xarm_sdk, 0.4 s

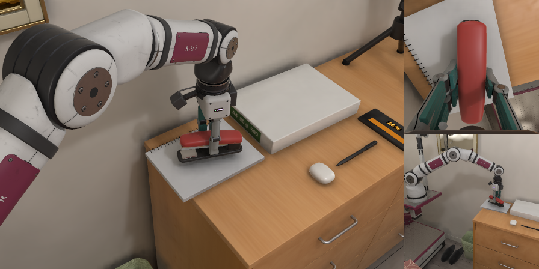R 973 242 72, 1 0 -100, -33 -94 0, 34. Camera 563 -288 712, 43 59 -68, 82 -57 2
arm.set_servo_cartesian([973.1, 242.1, 72.0, 179.9, -0.5, -19.6])
arm.set_gripper_position(240)

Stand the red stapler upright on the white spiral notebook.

arm.set_servo_cartesian([967.7, 260.8, 50.3, 180.0, -0.6, -11.5])
arm.set_gripper_position(172)
